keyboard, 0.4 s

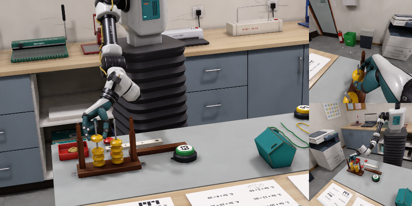R -238 661 1641, 11 81 -57, -98 -2 -22, 23, tips 14 20 124, 15 72 125, 6 45 63, -11 43 56, -22 42 51. Base. Camera 1590, -2 32 95, 100 6 0

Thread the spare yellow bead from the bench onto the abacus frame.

> f19 x14 thumb -2 -15 3 index -3 14 3
